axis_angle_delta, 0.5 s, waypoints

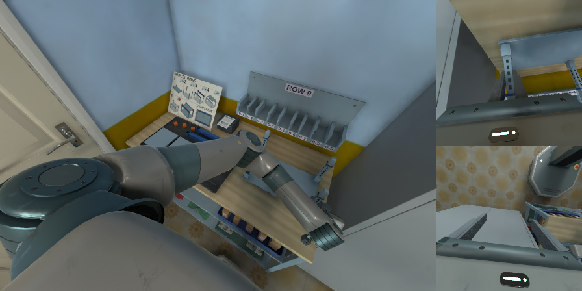R 360 -496 1042, 0 0 -100, 0 100 0, 128. L 588 -146 890, 77 0 -64, -1 100 0, 19. Base. Head 34 49. Camera 118 40 1576, 54 37 -75, 56 -83 0

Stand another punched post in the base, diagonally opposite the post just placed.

right position: 0.0 0.0 0.0; rotation: -0.65 -0.75 -0.13 0.1
left position: 0.1 0.1 -0.2; rotation: 0.92 -0.26 0.28 0.1; gripper: 4.0
base: 0.0 0.0 0.0
head: -0.1 0.0
